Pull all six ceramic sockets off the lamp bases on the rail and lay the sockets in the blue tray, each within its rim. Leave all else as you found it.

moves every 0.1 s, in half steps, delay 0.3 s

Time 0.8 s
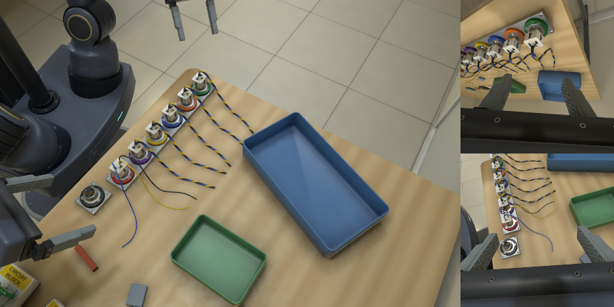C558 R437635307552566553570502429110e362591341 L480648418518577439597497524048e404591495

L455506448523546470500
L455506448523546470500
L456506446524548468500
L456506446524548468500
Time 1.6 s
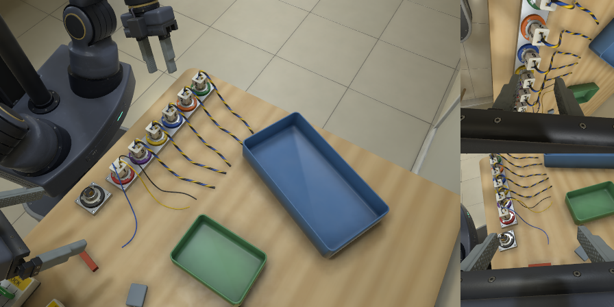C558 R437635305552566553570502429110e364591340 L463651395520587455578458454047e417590491

L457504448523546470500
L456504446524548468500
L458506445524546468500
L459504447522546468500
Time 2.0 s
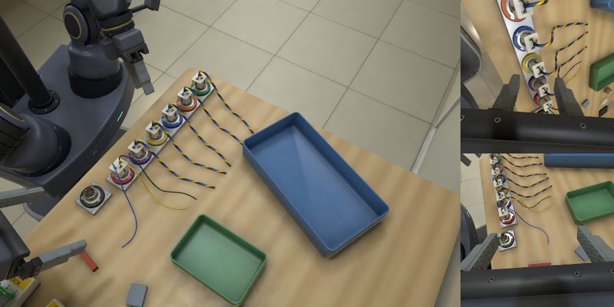C558 R437635305552567553570502429110e364591340 L452653382528589464539455420047e428590482

L459504447522546468500
L458504445522548468500
L459504447522548468500
L463504452522546468500
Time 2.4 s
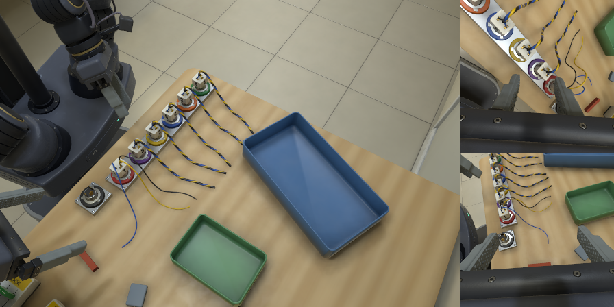C558 R437635305552567553570502429110e364591340 L445654371536587468503465407047e435591466

L472506459523542470500
L482508468520538473500
L490520472514530480500
L497536469508520486500
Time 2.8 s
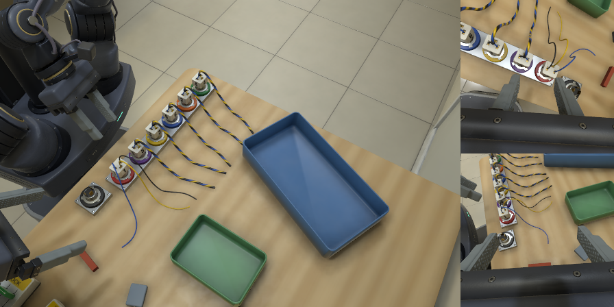C558 R437635305552566553570502429110e364591340 L437655359547583469461488409047e436593450

L505544473505512492500e513516461
L509538484504508494500e515516471
L509526495503506497500
L504510500
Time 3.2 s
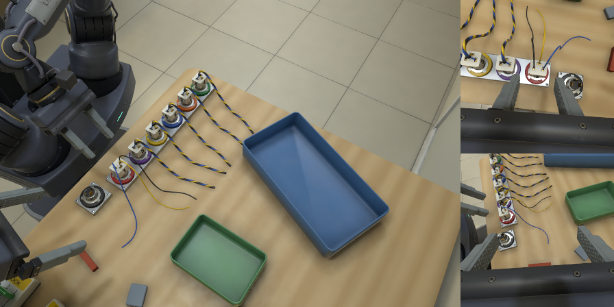C558 R437635305552566553570502429110e364591340 L437663352550580468447499415047e437595441

hold
hold
hold
hold
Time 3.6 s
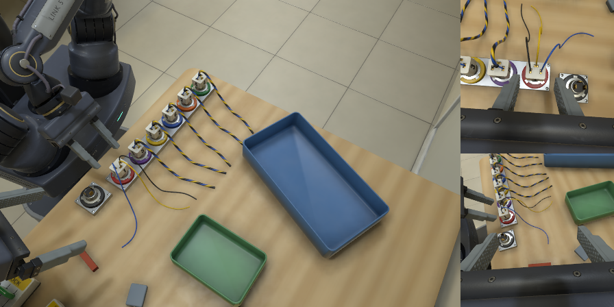C558 R437635305552566553570502429110e364591340 L438666352550580468446500416047e439597439

R500496504 L500496504
L498496505
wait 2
L501500502
L507508497
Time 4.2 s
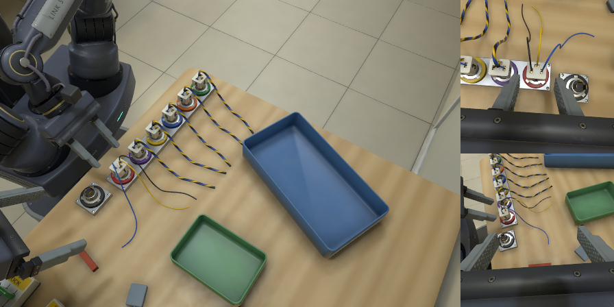C558 R437635305552566553570502429110e363591340 L438665352550580468446500416047e439596440

L513520495
L516526492
L516526492
L516524492
L514520493
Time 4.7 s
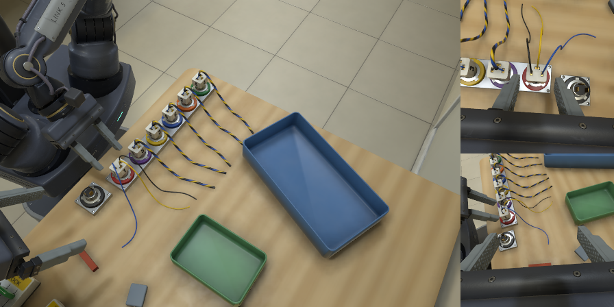C558 R437635305552566553570502429110e363591340 L440668351550580468446500416047e440598438

L507512497
hold
hold
hold
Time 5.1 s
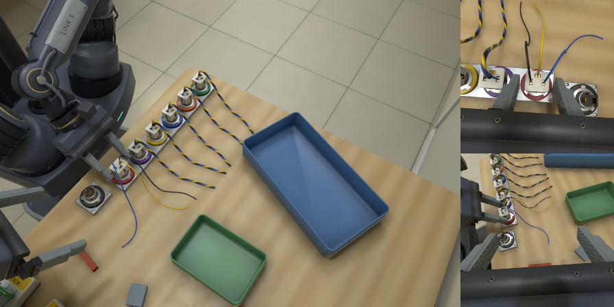C558 R437635305552566553570502429110e363591340 L443674349550580468446500416047e441599436

L501498502499500498460
L501498502499500498460
L498498501500500500460
L498498501498500501461
hold
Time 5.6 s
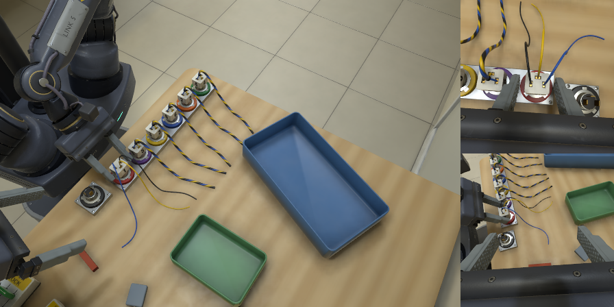C558 R437635305552566553570502429110e363591340 L444674349551580468446501416046e441599436

hold
L499494503
L499484503
L499476503
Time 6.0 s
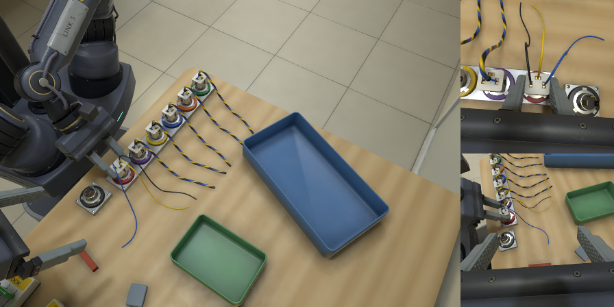C558 R437635305552566553570502429110e363591340 L444674349551580467446500416031e441599436

L499466503
L501452502
L505442502496502495500
L513428506497506497500
R499500503 L523420511499508498500
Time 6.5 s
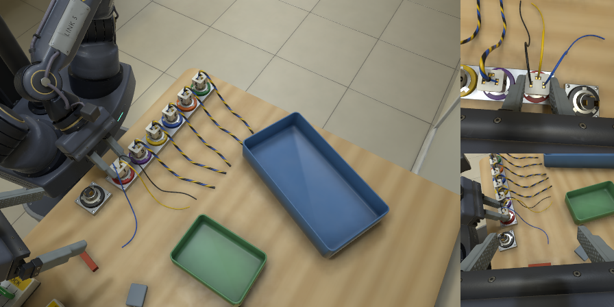C558 R437635305552566553570502429110e363592340 L444671349550581468446500416031e441599437

L531408508499508498500e506492538
L533400509499508498500e507494536
L540400511499510498500
L547406512499510498500
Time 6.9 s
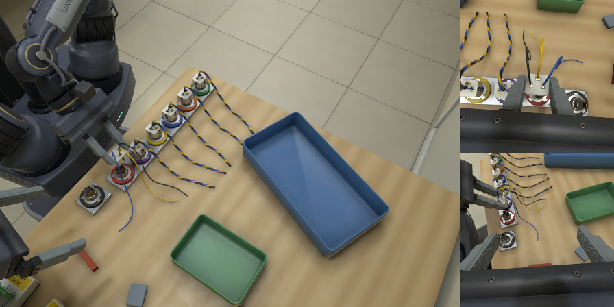C558 R437635306552566553570502429110e363591340 L448653350549579464442500419031e441596445

L561414514497510499500
L575432517497512499500
L591452522499512496500
L598474523499512496500
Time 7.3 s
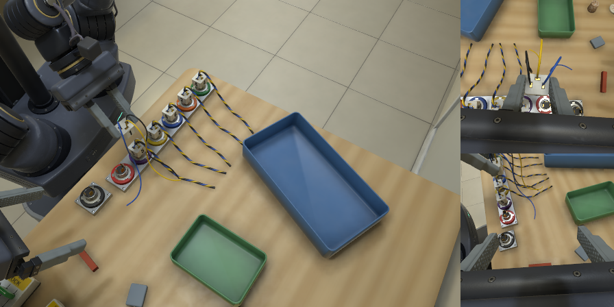C558 R436635305552566553570502429110e363591340 L457635351547579460436500423031e442595453

L602490522497512499500e535518525
L605496523497510499500e540522521
L603500524497510499500
L605500525497510497500
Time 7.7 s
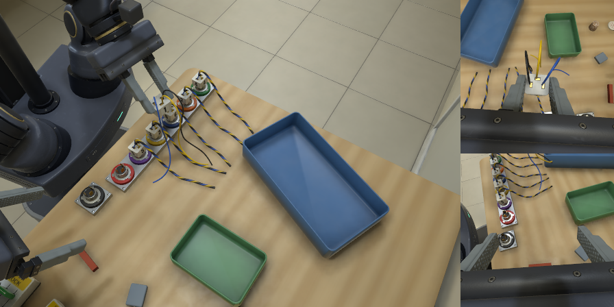C558 R436635305552566553570502429110e363591340 L481626356544578455428500430031e448597459

L605500525499510496500
L603500524499508498500
L600500523497508499500
L603500524497510497500
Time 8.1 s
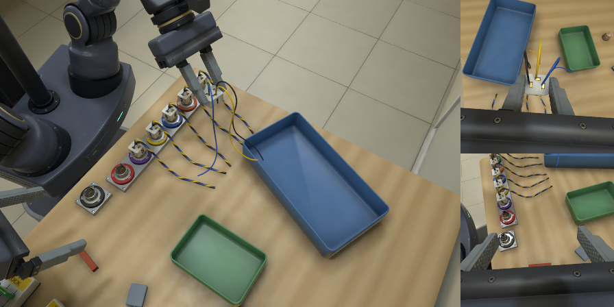C558 R437635306552566553570502429110e363591340 L504626361541576450423500436031e456602462

L603504519499510496500
L602514509499510496500
L591532492497508497500e547558448
L578552473
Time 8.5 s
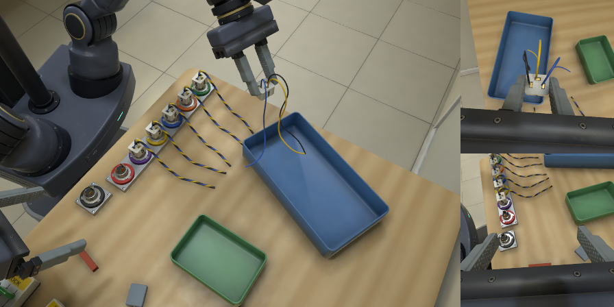C558 R437635306552566553570502429110e363591340 L524627365538576447419500441031e465610458

L558570461
L534580460
L518590468505500502500
L508594480508500505500
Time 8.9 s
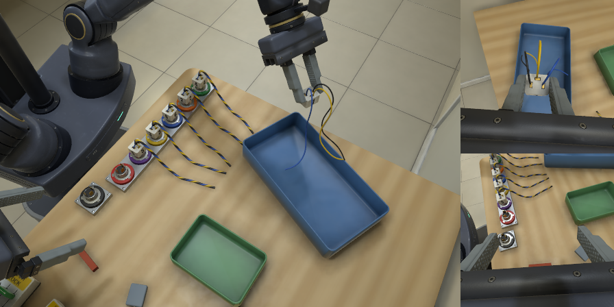C558 R437635306552566553570502429110e363591340 L543636361536575444416499445031e473622447

L500584489509500507500
L497560499508500505500
L494534502505500502500
L497514503
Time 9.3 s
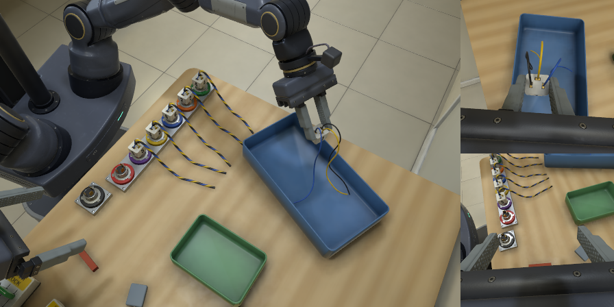C558 R437635305552566553570502429110e363591340 L547656355534578448416500445031e476630442

hold
hold
hold
hold
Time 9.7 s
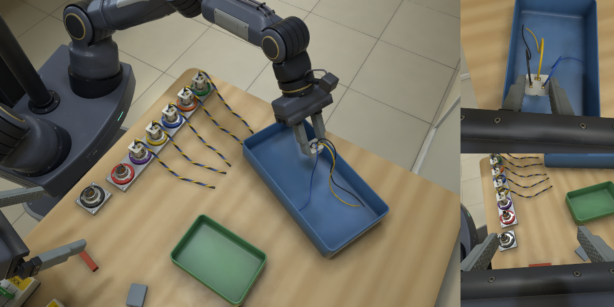C558 R436635306552566553570502429110e363591340 L547663355533580450416500445031e477631442

L498512501
L497528499
L498544501500502500500
L498552501e516524515
L500548500e513522512
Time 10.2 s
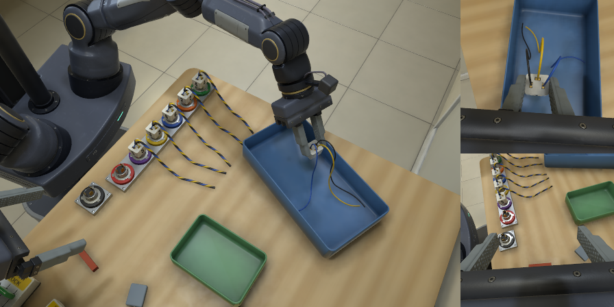C558 R436635306552566553570502429110e363591340 L547667354533580450416500445031e478632443

L500538500e507516508
L499524503
L499516503
L497508503
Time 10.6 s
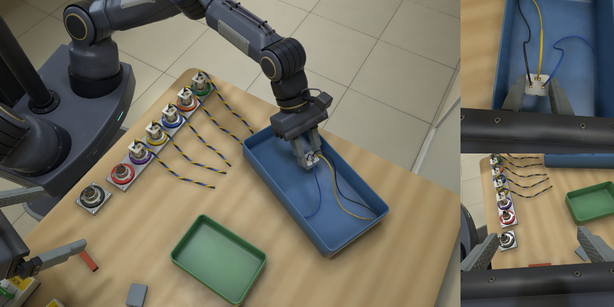C558 R437635306552566553570502429110e363591340 L547677354533580450416500446031e480635446

hold
hold
hold
hold
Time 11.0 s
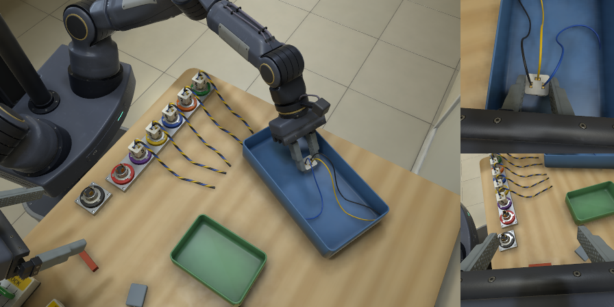C558 R437635306552566553570502429110e363591340 L547679354532580450416500446031e481636447

L498498501500500500516
hold
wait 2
L499494503
L496480506
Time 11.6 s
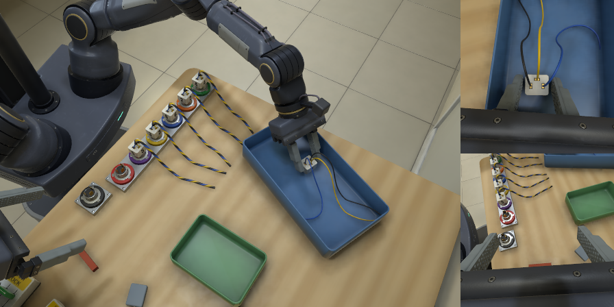C558 R437635306552566553570502429110e363591340 L547679354532580450416500446047e481636447

L493458511
L489434517
L482418521
L464416524
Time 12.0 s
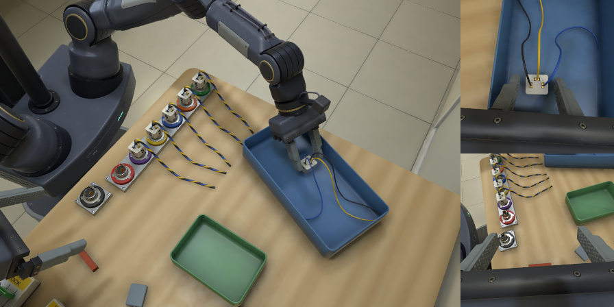C558 R437635306552566553570502429110e363591340 L546673356532580450416500446047e480634447

L446426520
L425452515500492500500
L405474510500484500500e464442546
L397490509500484500500
